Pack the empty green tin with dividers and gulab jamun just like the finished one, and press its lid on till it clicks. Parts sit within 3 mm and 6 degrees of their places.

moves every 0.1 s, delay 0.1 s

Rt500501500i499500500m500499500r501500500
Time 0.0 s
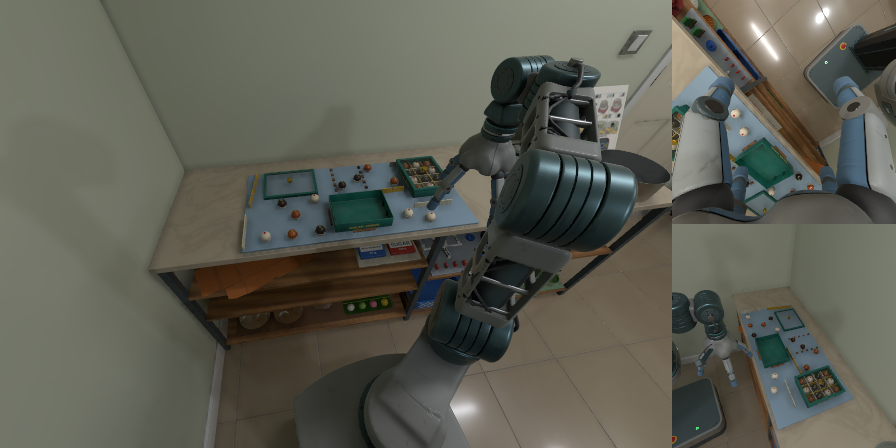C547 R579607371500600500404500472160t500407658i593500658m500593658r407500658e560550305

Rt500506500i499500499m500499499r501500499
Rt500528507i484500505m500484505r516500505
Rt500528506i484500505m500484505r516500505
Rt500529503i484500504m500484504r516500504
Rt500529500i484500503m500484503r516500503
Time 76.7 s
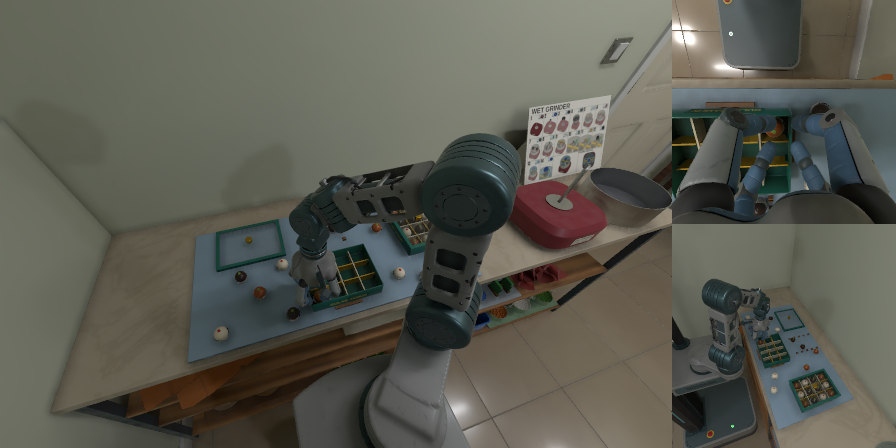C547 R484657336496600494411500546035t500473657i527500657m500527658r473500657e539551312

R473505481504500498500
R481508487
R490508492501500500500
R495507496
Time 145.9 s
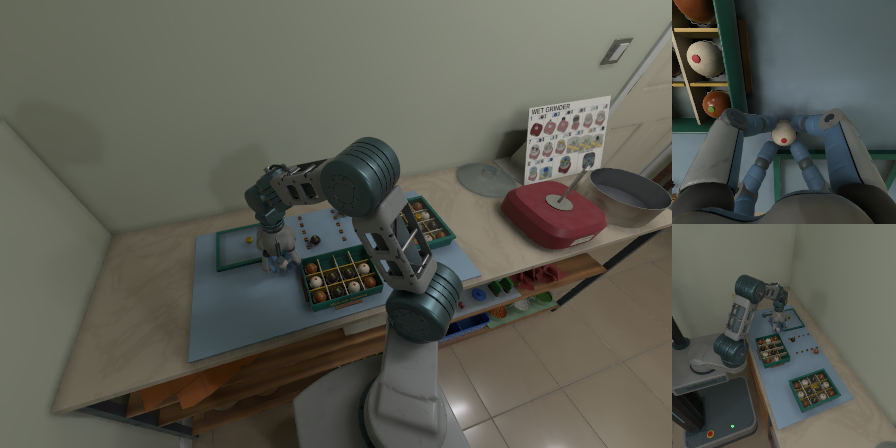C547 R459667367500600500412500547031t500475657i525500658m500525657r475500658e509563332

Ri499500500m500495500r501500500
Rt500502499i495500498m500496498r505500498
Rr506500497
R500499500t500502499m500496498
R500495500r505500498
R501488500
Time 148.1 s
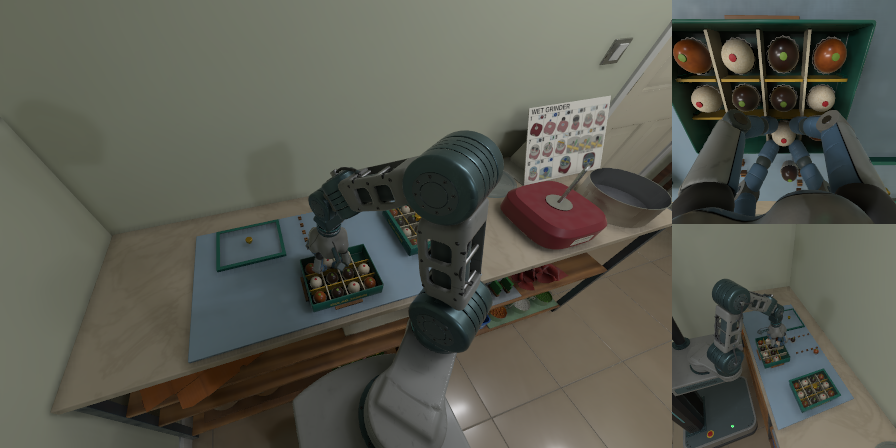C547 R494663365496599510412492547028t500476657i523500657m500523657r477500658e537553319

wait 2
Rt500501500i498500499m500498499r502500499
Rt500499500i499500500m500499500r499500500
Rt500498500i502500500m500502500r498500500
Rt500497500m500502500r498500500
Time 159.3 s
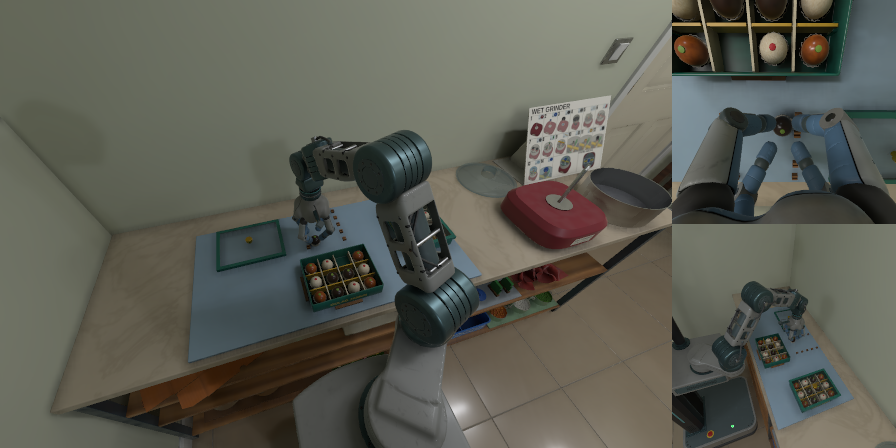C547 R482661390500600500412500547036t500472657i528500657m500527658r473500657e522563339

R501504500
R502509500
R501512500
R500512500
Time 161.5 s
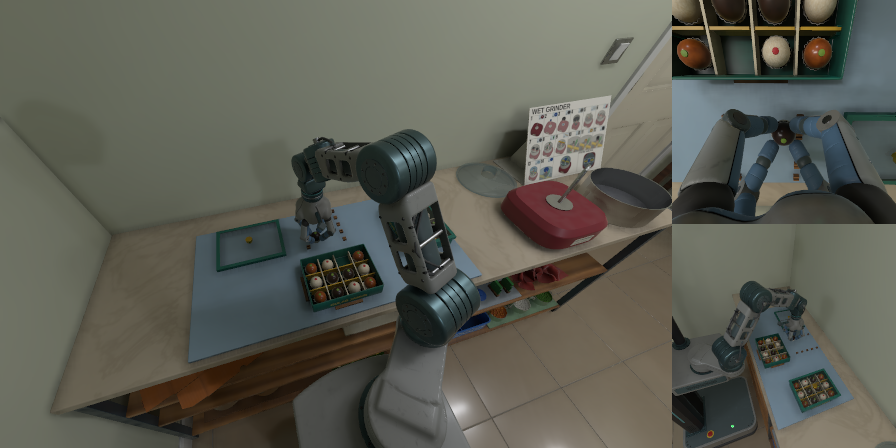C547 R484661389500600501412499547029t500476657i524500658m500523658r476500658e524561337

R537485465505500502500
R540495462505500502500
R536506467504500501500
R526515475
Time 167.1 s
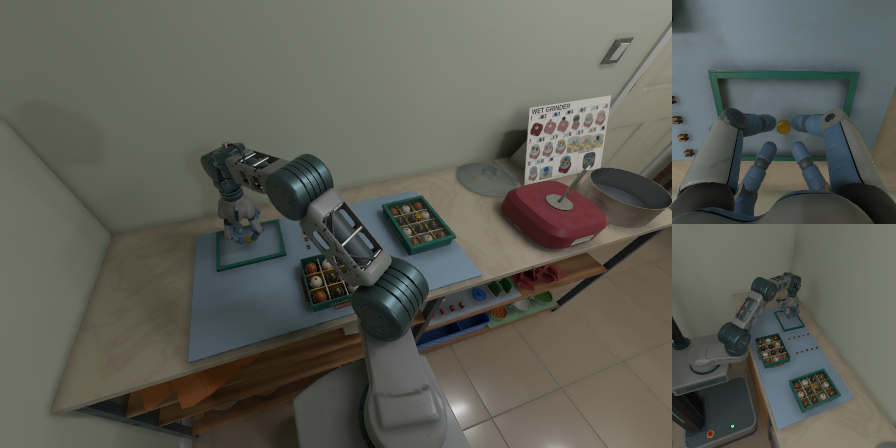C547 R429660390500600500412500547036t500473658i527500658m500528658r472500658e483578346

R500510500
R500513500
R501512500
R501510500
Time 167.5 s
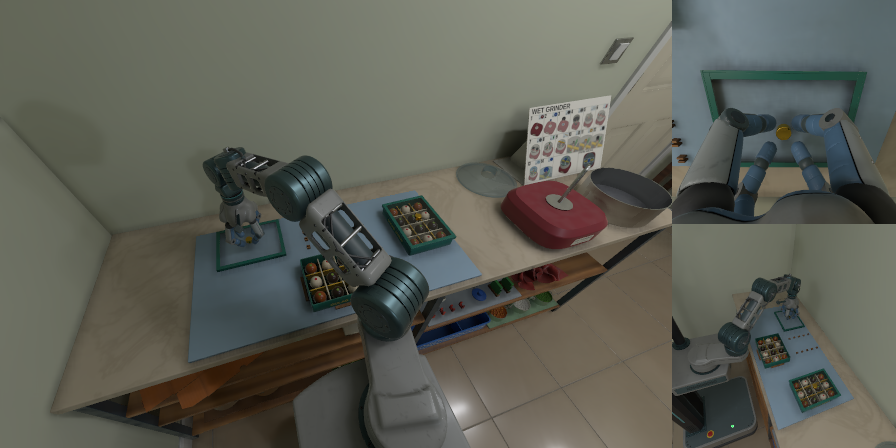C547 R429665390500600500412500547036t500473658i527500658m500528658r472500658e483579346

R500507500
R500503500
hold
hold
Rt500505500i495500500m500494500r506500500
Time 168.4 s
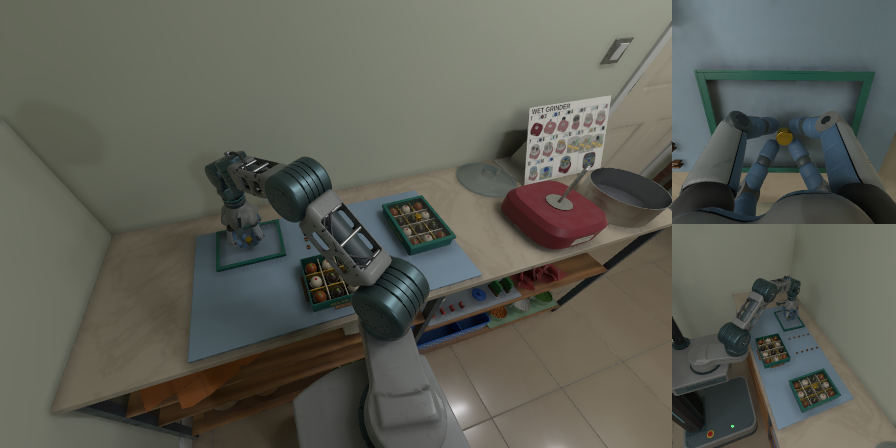C547 R429667390500600500412500547025t500478658i523500658m500522658r477500658e482580346

Rt500506500i499500500m500494500r506500500
Rt500500499m500498499r506500499
R500501500t500503499i496500499m500496498r503500499
Rt500509496i487500495m500488494r510500495
Rt500514493i479500489m500480489r518500490
Rt500517491i475500486m500475486r523500486
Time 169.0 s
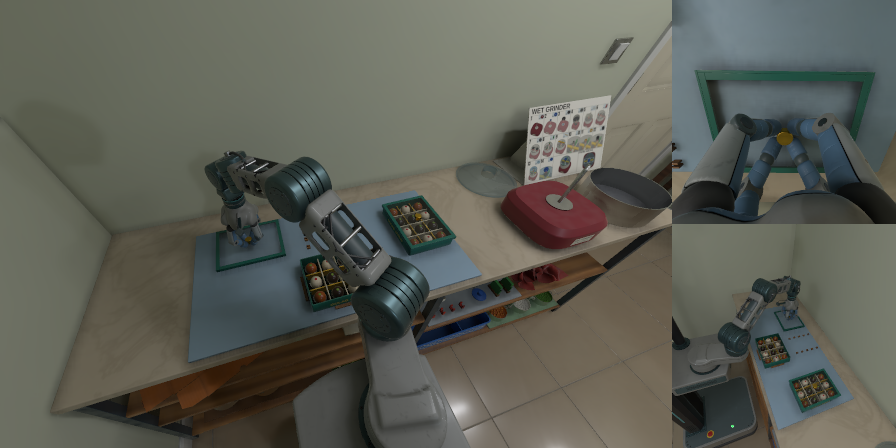C547 R429667390500600500412500547016t500483658i519500658m500518658r484500658e482580346

hold
R500496500i477500487
R500489500e503499499
R504478498e508493497
R511468495
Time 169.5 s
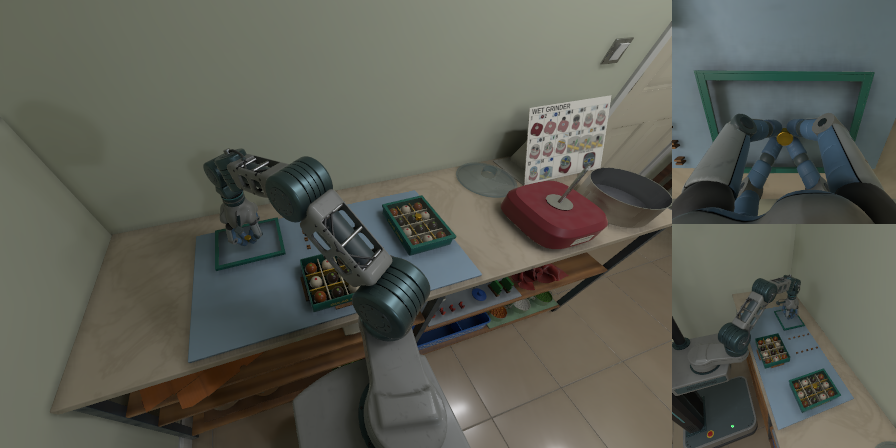C547 R429664390500600500412500547015t500483658i518500658m500517658r484500657e483580346

R522466490
R537474483
R548484479
R552493477
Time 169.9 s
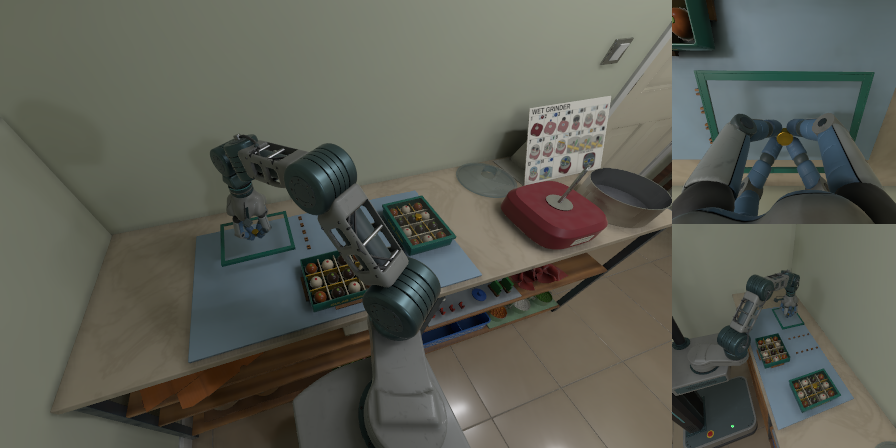C547 R441652384499600501412499547015t500483658i518500658m500517658r484500657e493571341

R552498477
R552500476
R553499476
R553499476
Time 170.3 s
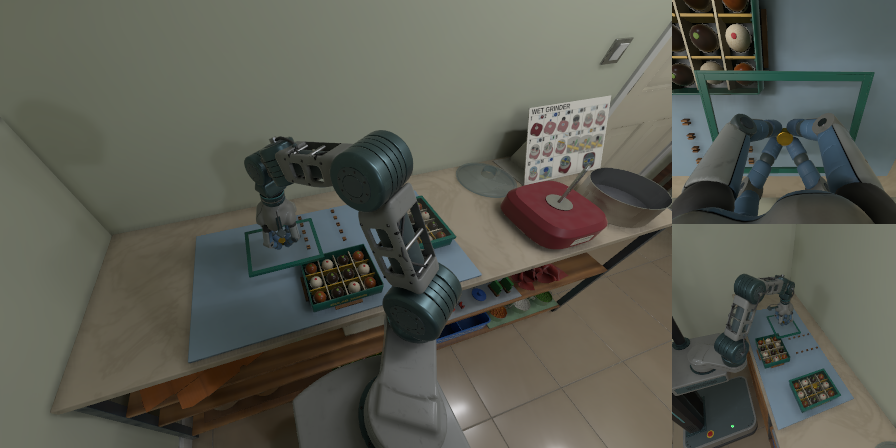C547 R463652374499600501412499547015t500483658i518500658m500517658r484500657e513560332

R552499477
R552500477
R550500477
R547500478
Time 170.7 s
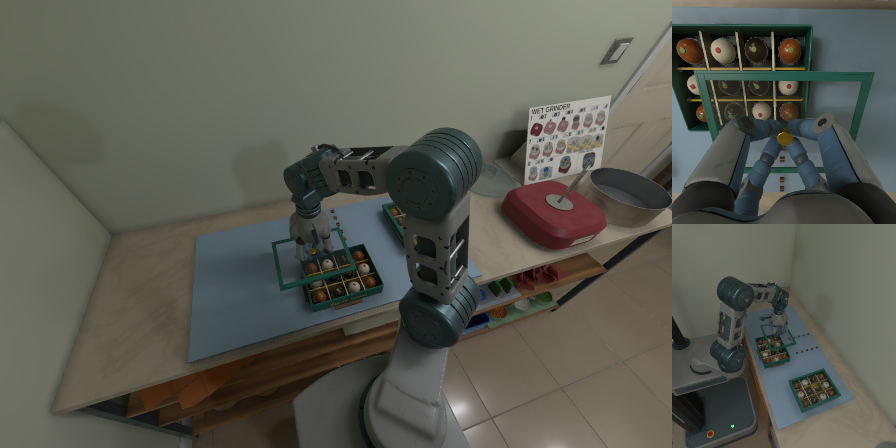C547 R486652364499600501412499547015t500483658i518500658m500517658r484500657e531554322

R539500482
R530501487499499499500
R519503492
R510505496
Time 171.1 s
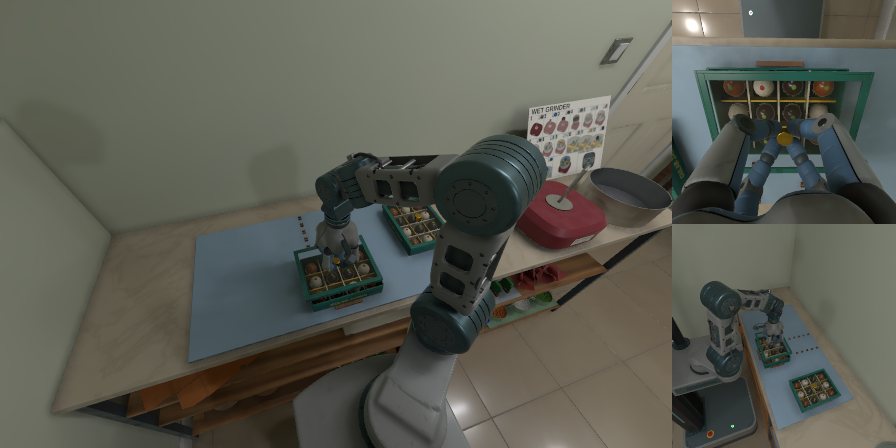C547 R501652357499600500411499546015t500483658i518500658m500517658r484500657e545551312

R505504498500500500500
hold
hold
hold
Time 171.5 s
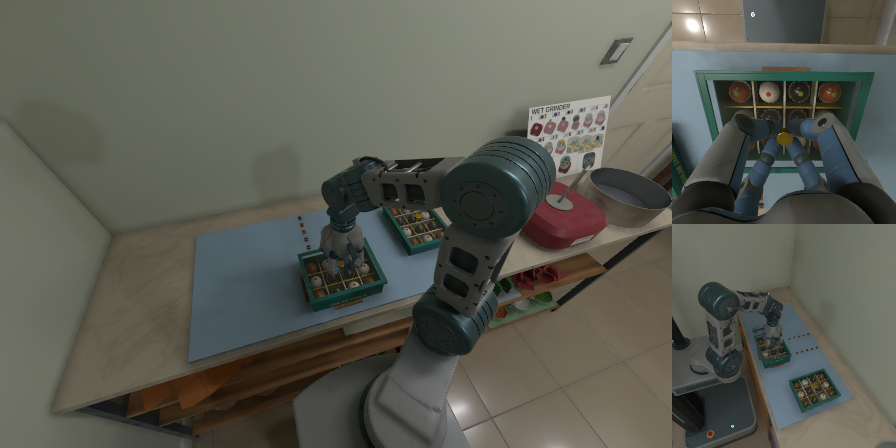C547 R503653356499600500411499546015t500483658i518500658m500517658r484500657e546551311

R501503500501500502500
R503505499501500503500
R503506499501500503500
R501505500
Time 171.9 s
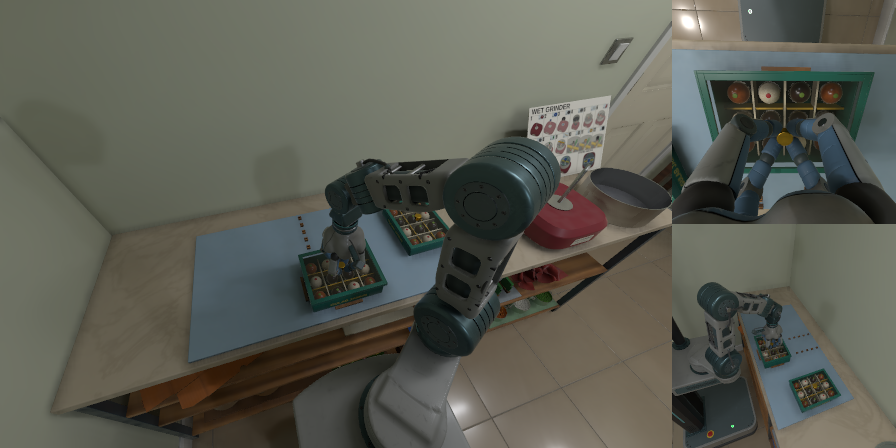C547 R504655356497600501411496546015t500483658i518500658m500517658r484500657e547551311

R500504500
R500502500
R499501501t500515492i476500486m501476486
R498500501m501476486
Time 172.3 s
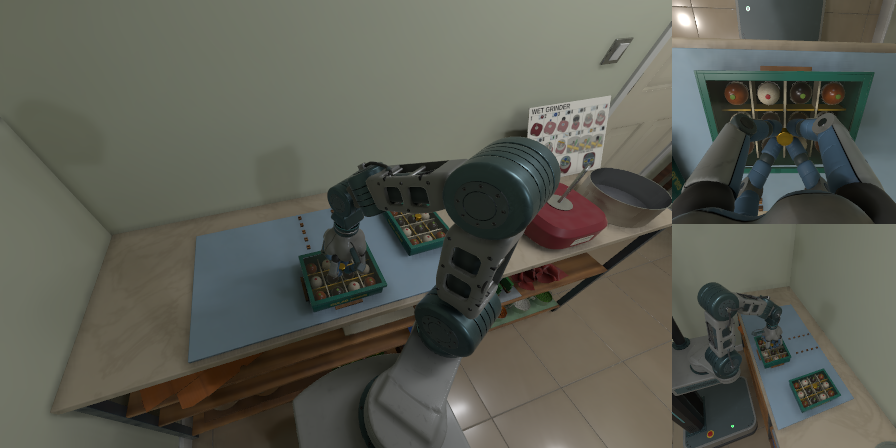C547 R504657356496600502411495546015t500483658i518500658m500517658r484500657e547551311

R498499501m501476486
R498499501m501476486
R498501501m501476486
R499502501499500499500m501476486
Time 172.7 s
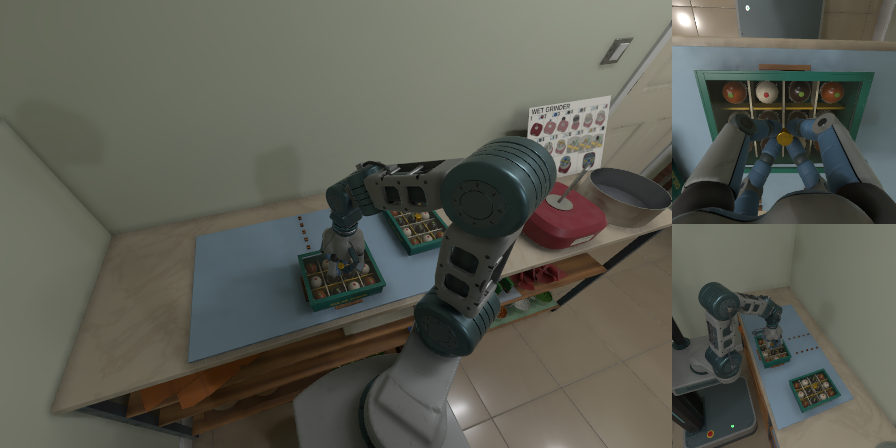C547 R503657356496600502411495546015t500483657i518500658m500517658r484500657e546551311

R499502500499500498500m501476486
R500502500499500498500m502476486
R500502500m502476486
R500502500m502476486
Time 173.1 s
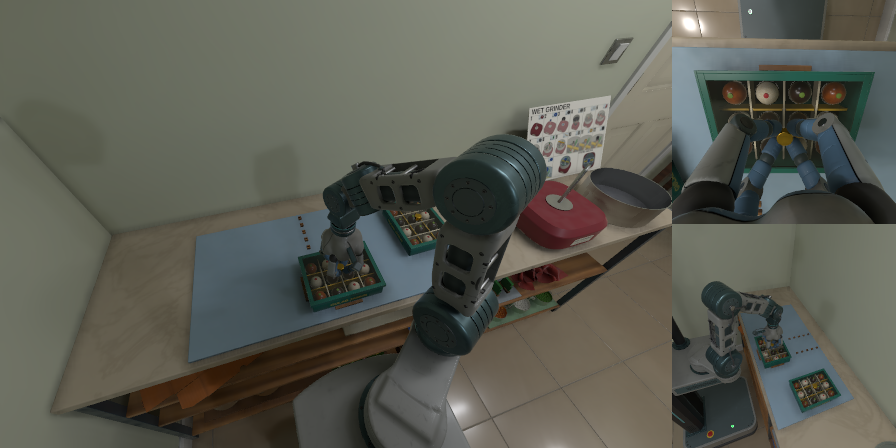C547 R503658356498600500411498546015t500483657i518500658m500517658r484500657e545551313

Rm502476486
Rm502476486
Rm502476486
Rm502476486
Rm502476486
R500501500m502476486
R500503500m502476486
R500504500m502476486
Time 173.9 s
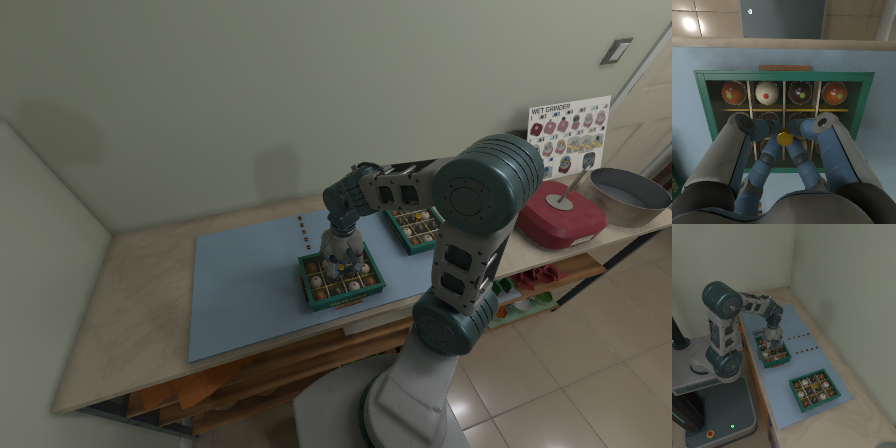C547 R503658356498600500411498546015t500483657i518500658m500517658r484500657e544551313

R500506500m502476486
R500509500m502476486
R500512500m502476486
R501514500
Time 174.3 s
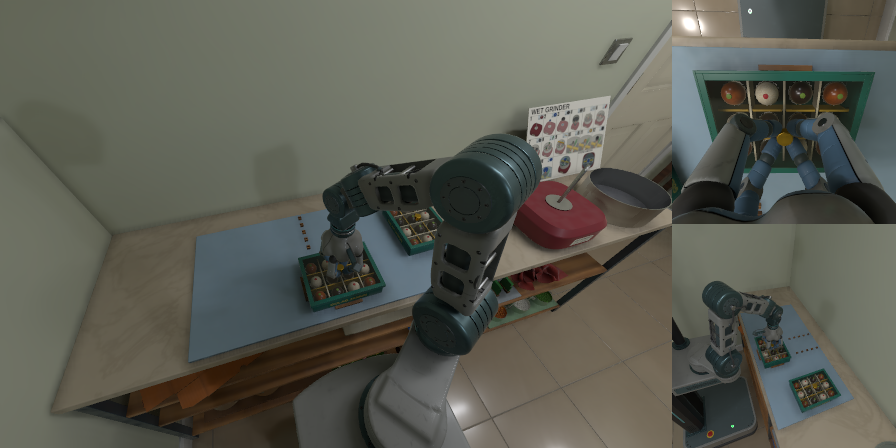C547 R503659357498600501411498546015t500483657i518500657m500517658r484500657e544551314

R501515500
R500515500
hold
R500514500
R500511500
R500508500
R500505500
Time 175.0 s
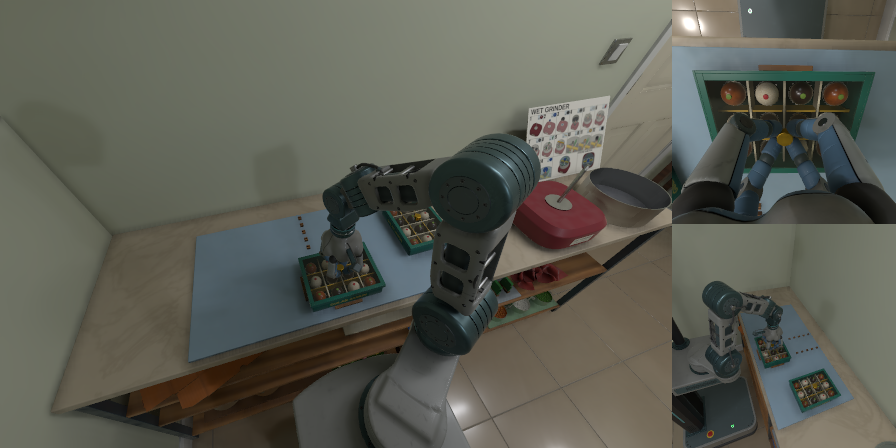C547 R503659357498600501411498546015t500483657i518500657m500517658r484500657e544552314

R500502500
R500500500
R500498500
R500497500
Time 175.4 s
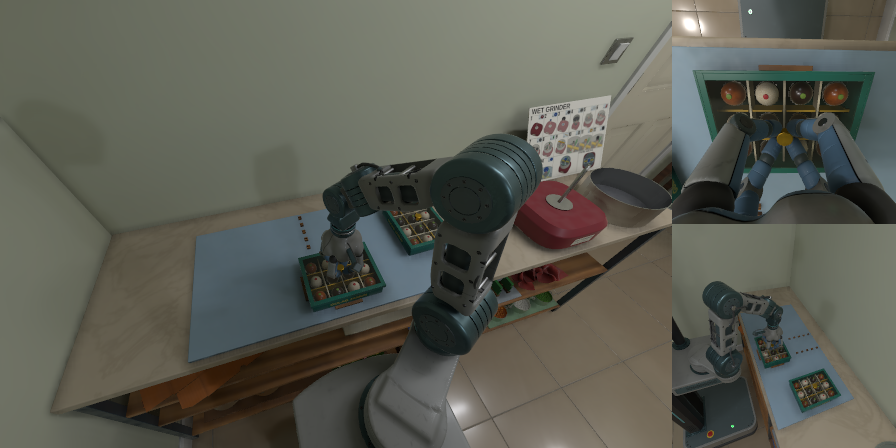C547 R503659356498600500411498546015t500483657i518500657m500517658r484500657e544551314

hold
R500497500
R500497500
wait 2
R500499500t500512494i482500491m500482490r517500491
R500500500t500504498i494500497m500494497r506500497
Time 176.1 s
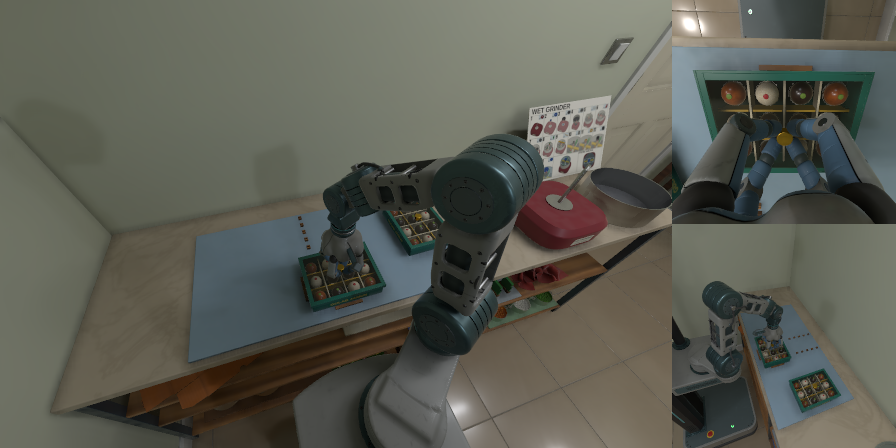C547 R503659356498600500411498546015t500483657i518500657m500517658r484500657e544551313

Rt500499500i501500500m500501500r499500500
Rt500497500i503500500m500503500r497500500
Rt500495500i505500500m500505500r495500500
Rt500487499i512500499m500512499r486500499
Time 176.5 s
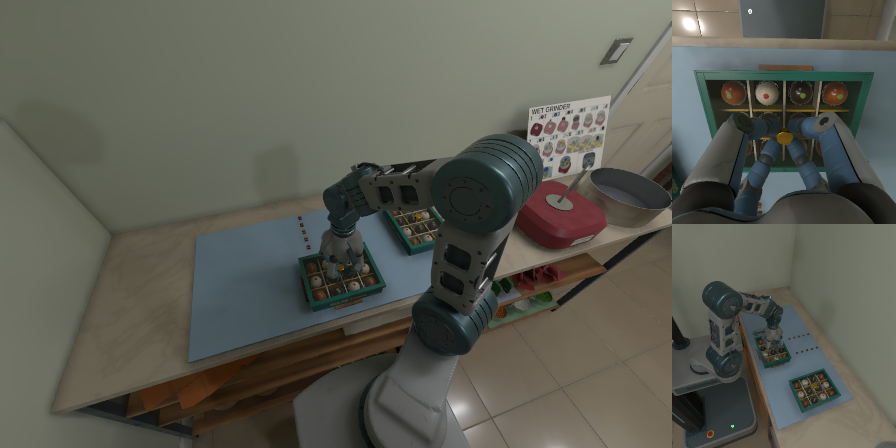C547 R503659356498600500411498546021t500480657i521500658m500520658r481500658e544551313

Rt500490500i509500500r489500500
R500498499m500507500
R500493499i501500500
R500486500
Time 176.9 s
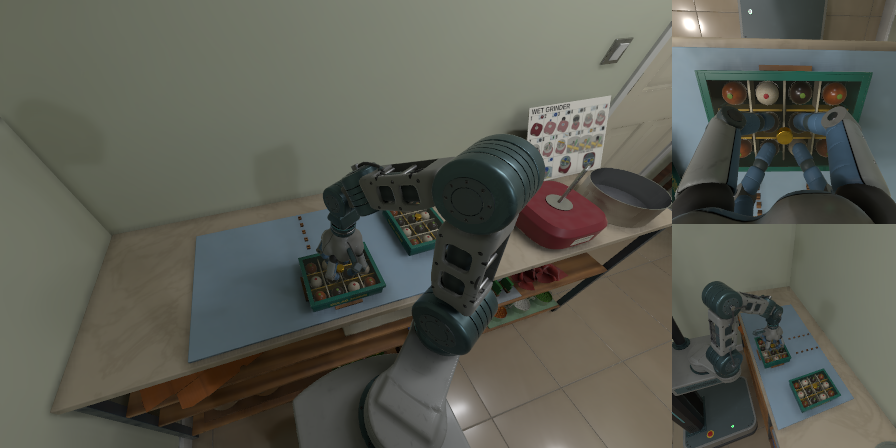C547 R503658356498600500411498546042t500469657i530500658m500530657r470500657e545551313

R500476500
R501465498
R502456494
R503453490
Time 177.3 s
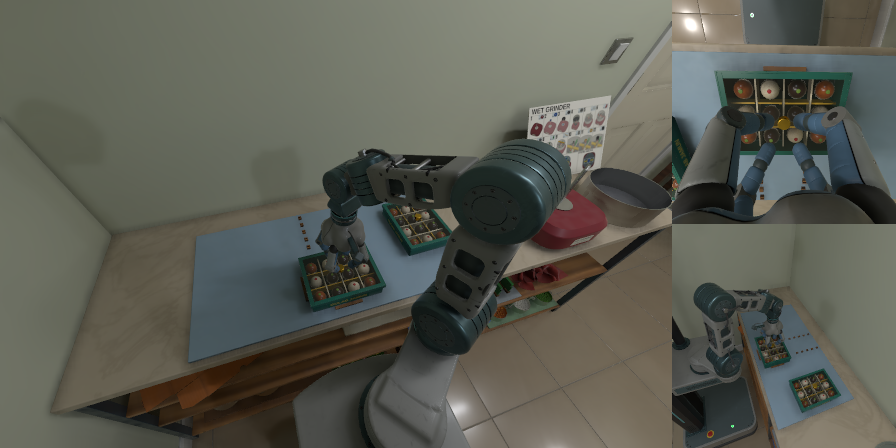C547 R503645356498600501411498546042t500469657i530500658m500531658r470500657e549550308

R505461482
R508473476
R508487476
R506497480
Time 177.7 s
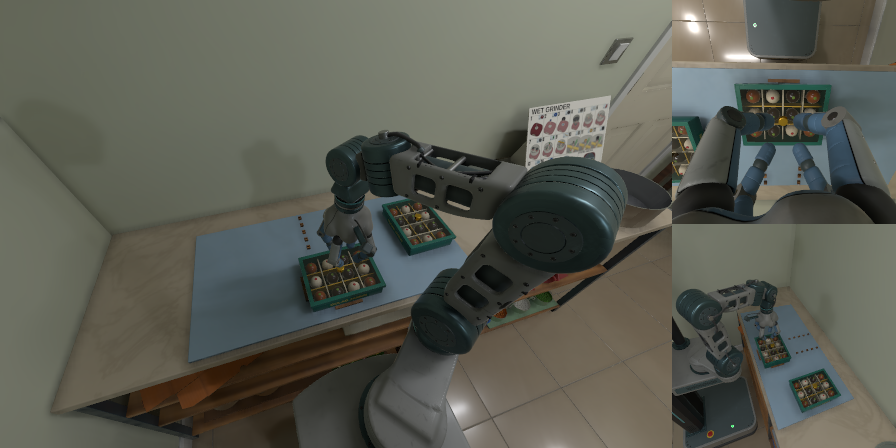C547 R506631348498600501411498546042t500469657i530500658m500531658r470500657e557550299

R504502486
R503503491
hold
hold
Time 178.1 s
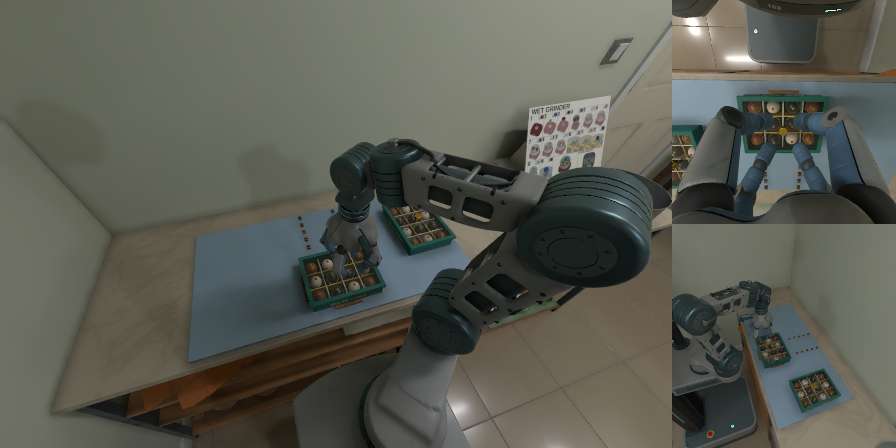C547 R507631342498600501411498546042t500469657i530500658m500531658r470500657e562551296

hold
hold
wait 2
R500500499
hold
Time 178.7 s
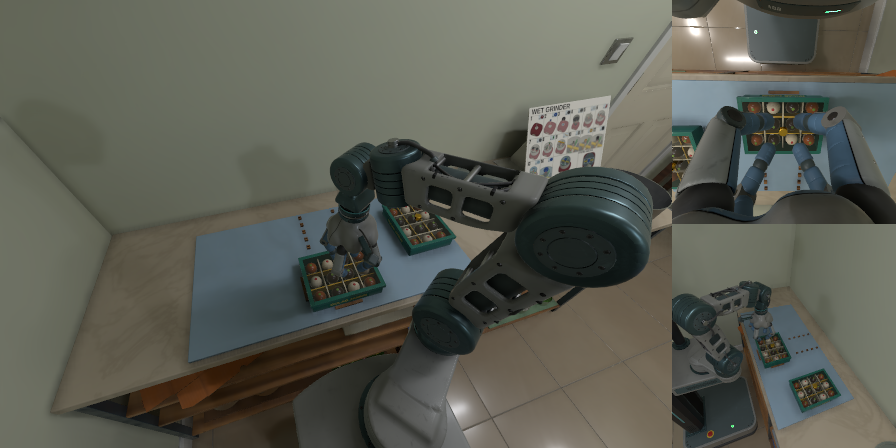C547 R507631342498600500411498546042t500469657i530500658m500531658r470500657e562551296

R500500500
hold
hold
hold
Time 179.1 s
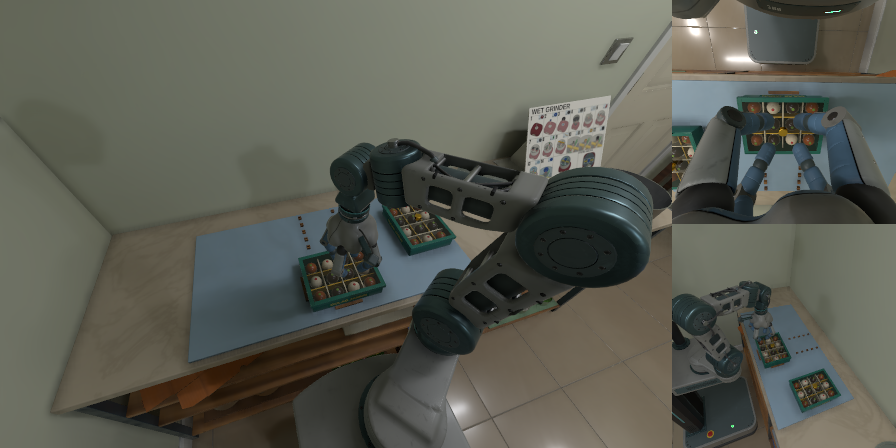C547 R507631342498600500411498546042t500469657i530500658m500531658r470500657e562551296

hold
hold
hold
hold
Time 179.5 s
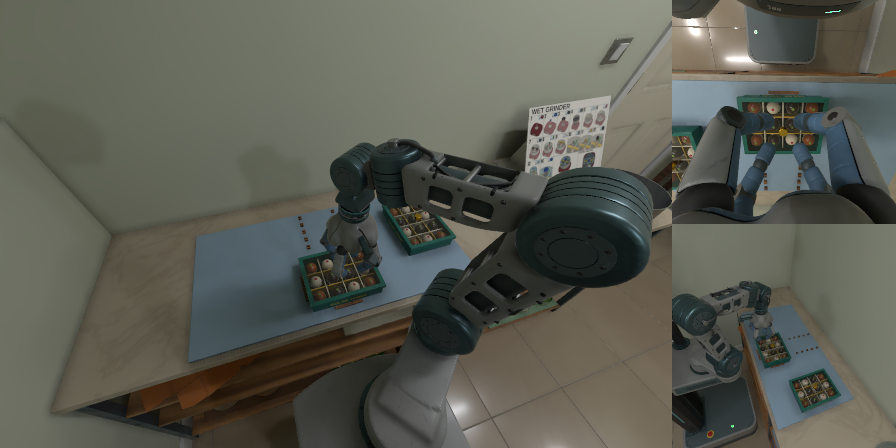C547 R507631342498600500411498546042t500469657i530500658m500531658r470500657e562551296

done
